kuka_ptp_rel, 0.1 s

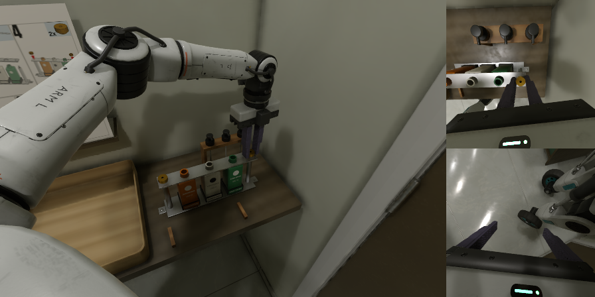R joints -48 5 27 59 -111 48 -16, -136 -317 484, 2 35 -94, 89 42 18, 128. L joints 101 24 -118 56 -68 77 89, 606 236 941, 0 0 -100, 88 -47 0, 25. Torso joints 391. Base. Head 32 40. Camera 142 45 1370, 65 41 -64, 53 -85 0

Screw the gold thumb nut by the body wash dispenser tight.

R: PTP_REL {A1 -0.07, A2 -0.02, A3 -0.01, A4 0.12, A5 -0.03, A6 0.01, A7 0.07}
L: PTP_REL {A1 -0.36, A2 0.17, A3 0.89, A4 -0.01, A5 -0.78, A6 0.39, A7 -10.88}
L: GRIP(0.1)
